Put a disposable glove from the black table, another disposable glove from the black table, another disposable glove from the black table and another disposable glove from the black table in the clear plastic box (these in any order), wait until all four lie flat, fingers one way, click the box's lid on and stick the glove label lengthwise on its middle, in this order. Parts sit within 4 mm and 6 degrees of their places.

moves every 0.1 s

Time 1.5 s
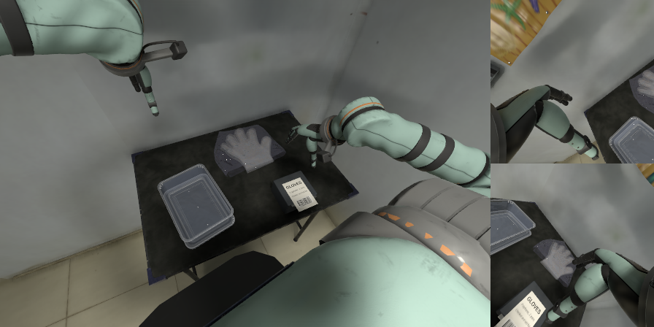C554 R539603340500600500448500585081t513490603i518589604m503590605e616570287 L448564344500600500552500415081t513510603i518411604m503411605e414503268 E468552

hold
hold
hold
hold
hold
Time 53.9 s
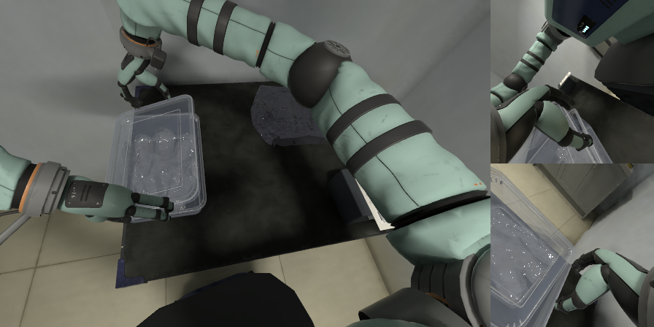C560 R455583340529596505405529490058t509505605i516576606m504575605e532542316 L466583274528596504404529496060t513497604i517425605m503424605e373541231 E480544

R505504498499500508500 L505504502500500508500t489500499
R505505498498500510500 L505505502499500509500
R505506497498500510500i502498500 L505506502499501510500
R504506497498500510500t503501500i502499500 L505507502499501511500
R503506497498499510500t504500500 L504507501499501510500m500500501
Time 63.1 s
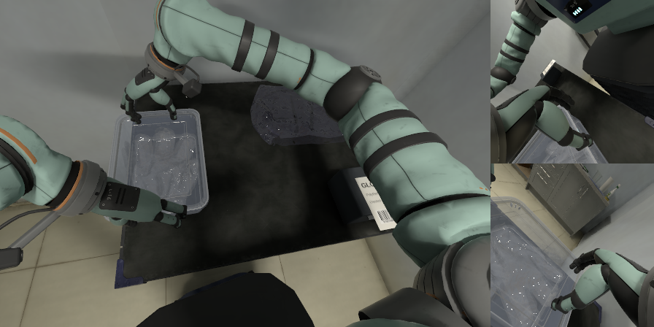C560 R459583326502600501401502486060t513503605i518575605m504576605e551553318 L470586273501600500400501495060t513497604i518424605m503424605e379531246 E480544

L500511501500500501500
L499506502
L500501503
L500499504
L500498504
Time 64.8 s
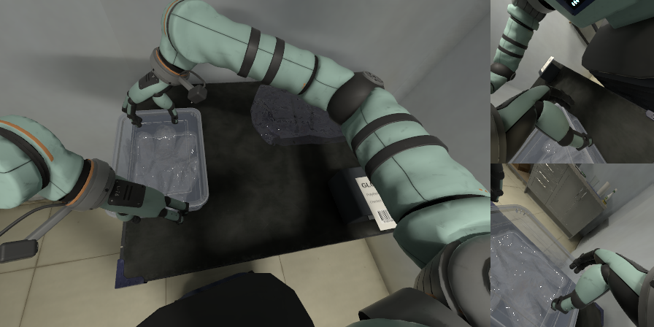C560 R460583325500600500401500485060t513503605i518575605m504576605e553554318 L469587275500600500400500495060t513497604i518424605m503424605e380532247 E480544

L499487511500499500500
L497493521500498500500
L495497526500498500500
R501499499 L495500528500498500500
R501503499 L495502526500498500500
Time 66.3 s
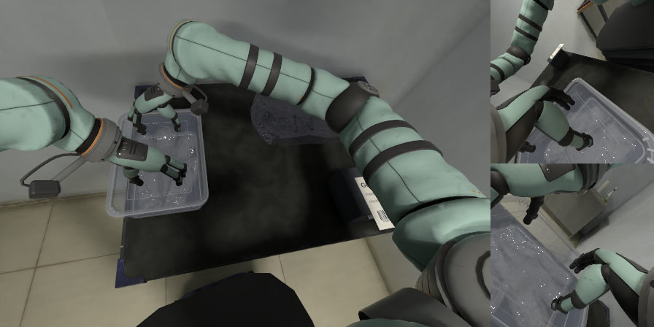C560 R460589326500600501401500486060t513503605i517575605m503576605e553558318 L466590294500600500401500490060t513497604i518424605m503425605e383536252 E480544

Ri500501500 Lm501499501
hold
Lm501498501
R501502500t500501500i501501500m500500501 L500502499
R501494500 L500493499
R500485503 L501485496
R498484512 L503484485500501500500e499487496
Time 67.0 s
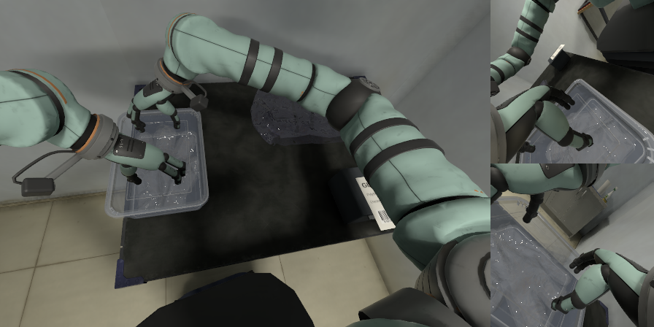C560 R460586326500600500401500486060t513503605i518576605m504576606e553556317 L466586293500600500401500490061t513497604i518424605m504423606e383534251 E480544

R497490521500501500500i499500500 L506491474500502500500m500501500
R495495526 L507497468500503500500
R494500529500502500500 L507500467
R495501528 L506500471500502500500
R496500523 L505501475
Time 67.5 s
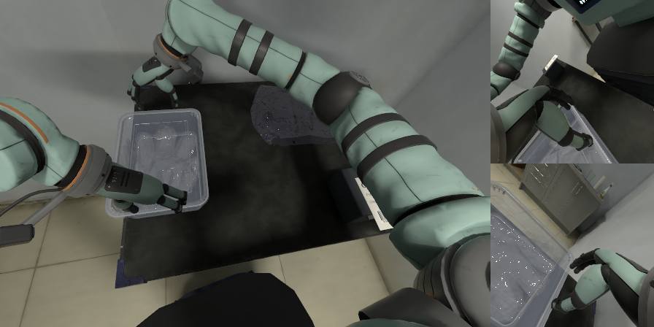C560 R457585341500600499401500488060t513503605i517576605m504576606e546553318 L469585277500600501400500494060t513497604i518424605m504424606e381531247 E480544

R498505513 L504505485499501500500
R501509503 L502509495499501500500
R501509499 L501509500
R501506498 L501507501
R501503495 L500503502
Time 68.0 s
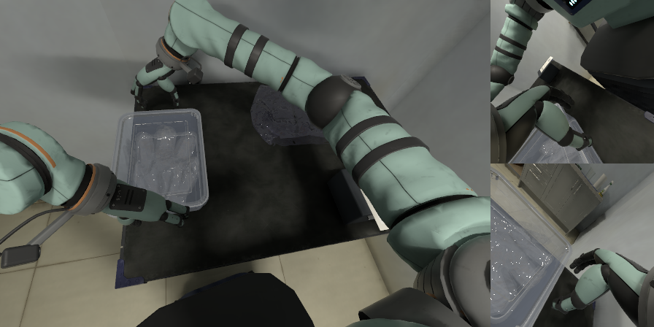C560 R456589345500600500401500488060t513503605i517576605m503576606e544555317 L470589274500600500400500495060t513497604i518424605m504424606e380534247 E480544

R502500493 L499500504
R502498493 L500499505
R502498494 L500498505
R502499495 L500498504
hold
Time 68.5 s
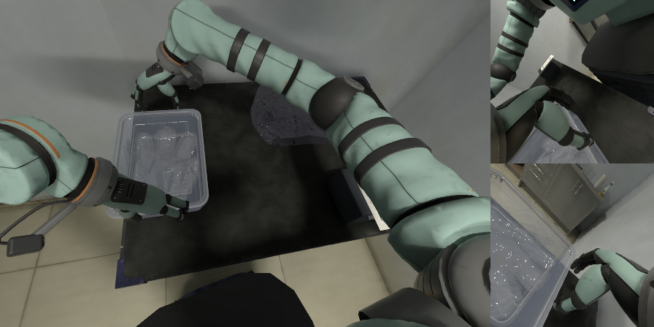C560 R457590342500600500401500489060t511503605i516576605m503576606e546556317 L469590277500600500400500495060t515497604i518424605m504424606e381534248 E480544

R501498497i501499500 L501498501
R501496498i502499500 L500497500t497501500m498500499
R501495498t503499500 L500495500t496501500
R501494498i503499500 L501494500
R501495498t504499500 L501495500t496501500m498501500
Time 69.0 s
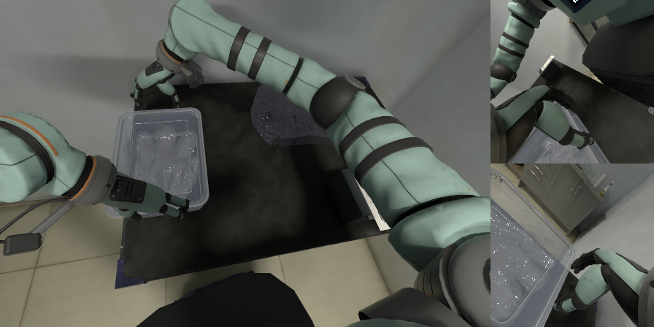C560 R457589342500600500401500489060t511503604i516576605m503576606e546555317 L469589277500600500400500495060t515496605i518424605m504423605e381533248 E480544

Lt495502500
R501498498500500500500t504500500 Lm498502500
hold
Rt504500500 Lt494502499m498502500
R500498497i503500501
R500499497t505499500 L500500501
R501501497 L500502501
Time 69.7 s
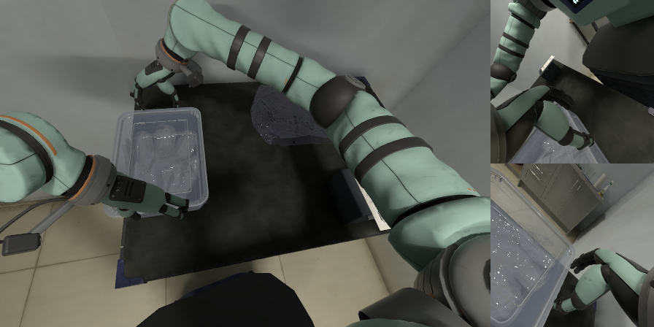C560 R457589342500600500401500489060t512503604i518576606m503576606e546555317 L469589277500600500400500495061t514497605i518424605m504424605e381533248 E480544

R501503497i503499500 L500503501t494501499
R501502497t505499500 L501502501
R500500499 L501501498t493501499
R500499502 L501499496m498501501
R499499504i502499500 L502498494t494501500
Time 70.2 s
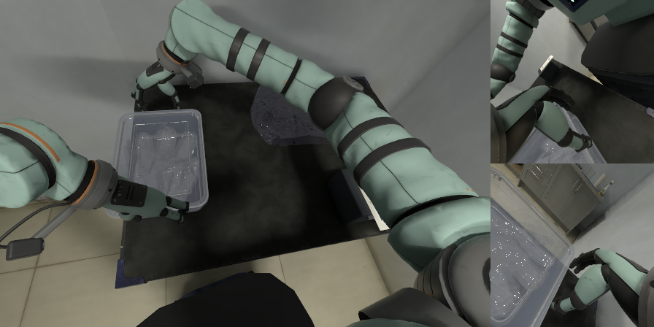C560 R457590343500600500401500489061t515502604i520575606m503576606e545556317 L469590275500600500400500495061t510498604i518424605m502425605e380534247 E480544

R499497505 L502497493
R500486504t499500500i499500499 L501488495t500500501m501499499
R502473500t497501500i498501499 L500478498t504499500m502499499
R510464495500501500500i498501500 L496470505t505499500
R521462490500502500500 L490467515500499500500t504499500
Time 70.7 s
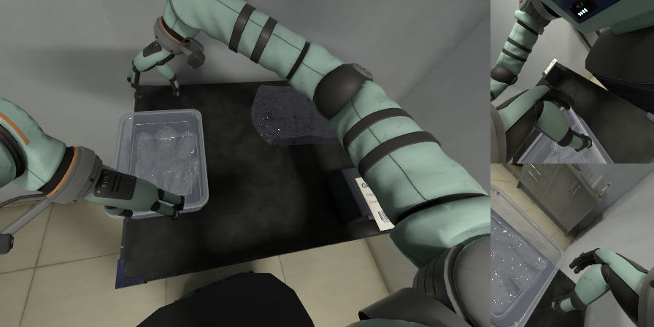C560 R459578343500600500401500490060t514503604i518576605m503576606e546550318 L468580276500600500400500495061t511497604i518424605m503424605e380529246 E480544

R537472483500504500500t499500500 L481474528500498500500
R550484478500505500500t499500500 L473483538500497500500
R556489475499505500500 L470486543500496501500e501498501
R558490474499505500500 L469487544500496501500e503498505
R558490473499505500500 L468487543500497501500e505500509
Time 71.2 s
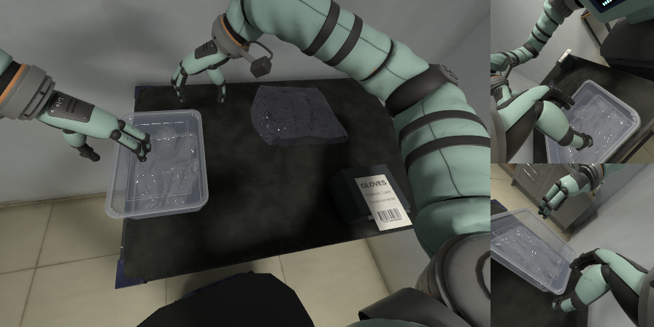C560 R487570330499600502400499500060t513503604i518576605m503576606e576546316 L452570299500600500401500489060t512497604i518424605m504424605e379526244 E480544

R557491472498504499500 L468487543501497501500e508502514
R556492471498502499500 L469487542501497501500e509500514
R555493470499501499500e556478465 L470489540501497501500
R555494470e554472457 L477491531501497501500
R556495470498500499500e550466447 L484494520e507501508
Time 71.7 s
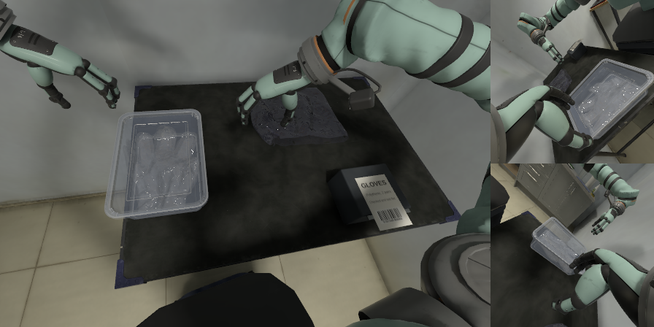C560 R518567314499600502400499504060t513503604i518576605m503576606e608535298 L437565319501600500401501484060t512497604i518424605m504424605e384526251 E480544

R554494470 L492497510e506503509
R549495470498499499500 L498498503500499501500
R539496476499499499500e504431435 L499499499
R529495483
R518496491
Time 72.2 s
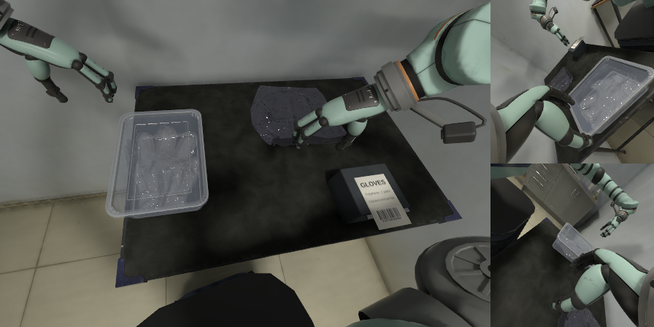C559 R539565303500600501400500503060t513503604i518576605m503576606e618503262 L435565322500600500401500483060t512497604i518424605m504424605e385526253 E480544

R508498497499500500500
hold
hold
hold
hold
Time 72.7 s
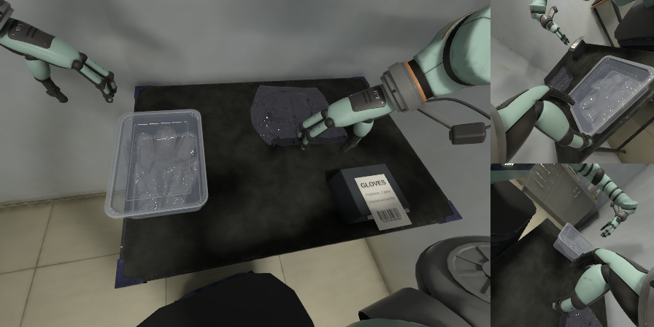C560 R540565302500600500400500503060t513503604i518576605m503576606e618501259 L436565321500600500401500483060t512497604i518424605m504424605e385526253 E480544

R500499498
R500499497 L499499499
hold
L499498498
hold
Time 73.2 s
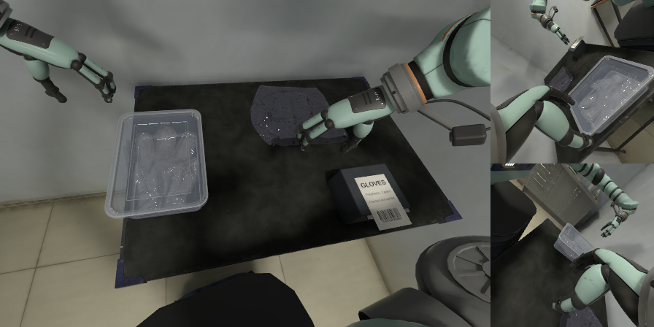C560 R540565302500600500400500503060t513503604i518576605m503576606e618501259 L435565321500600500401500483060t512497604i518424605m504424605e385526253 E480544

hold
R500499499
R500500501502500500500
R499501505505499500500
R497502510508497500500
R495503516511496501500e499506514
